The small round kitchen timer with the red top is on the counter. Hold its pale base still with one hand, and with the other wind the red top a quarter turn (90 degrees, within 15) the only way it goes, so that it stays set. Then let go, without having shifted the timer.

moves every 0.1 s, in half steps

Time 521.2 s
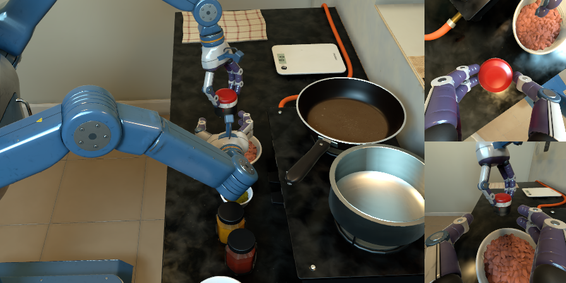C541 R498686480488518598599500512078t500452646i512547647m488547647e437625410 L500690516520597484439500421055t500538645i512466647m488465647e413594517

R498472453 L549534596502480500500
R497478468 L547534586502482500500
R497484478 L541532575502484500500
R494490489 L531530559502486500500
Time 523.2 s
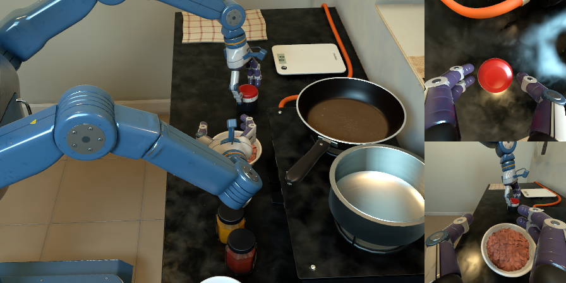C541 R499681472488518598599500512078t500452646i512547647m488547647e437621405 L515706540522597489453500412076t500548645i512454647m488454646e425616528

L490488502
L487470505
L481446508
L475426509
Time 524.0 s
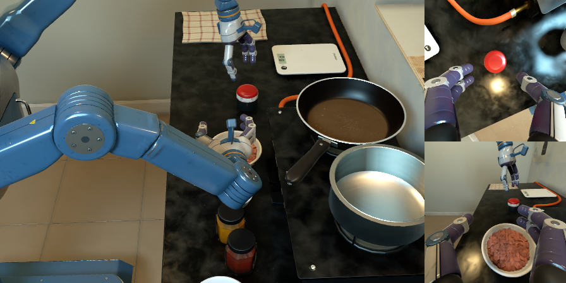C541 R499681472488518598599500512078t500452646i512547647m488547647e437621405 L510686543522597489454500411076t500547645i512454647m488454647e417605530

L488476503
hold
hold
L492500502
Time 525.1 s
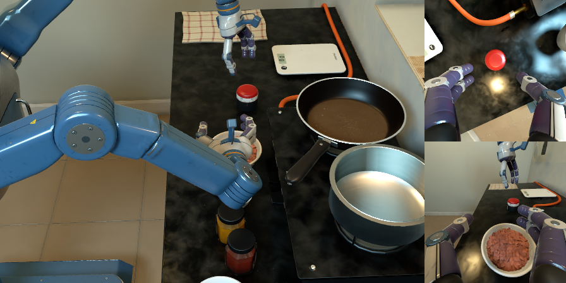C541 R499681472488518598599500512078t500452646i512547647m488547647e437621405 L510683543522597489454500411076t500547645i512454647m488454647e416604530

hold
hold
hold
hold
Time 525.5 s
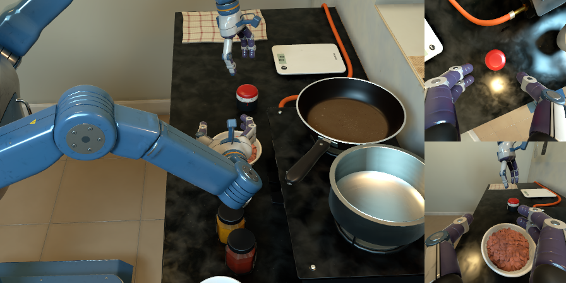C541 R499681472488518598599500512078t500452646i512547647m488547647e437621405 L510683543522597489454500411076t500547645i512454647m488454647e416604530

hold
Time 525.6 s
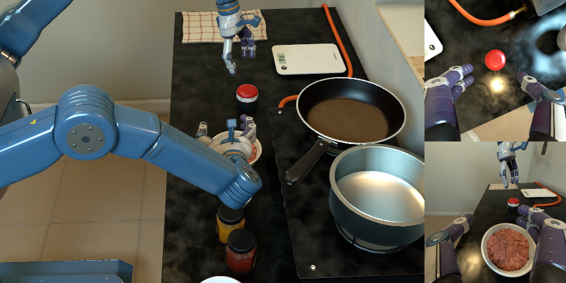C541 R499681472488518598599500512078t500452646i512547647m488547647e437621405 L510683543522597489454500411076t500547645i512454647m488454647e416604530

hold
hold
hold
hold
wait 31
done
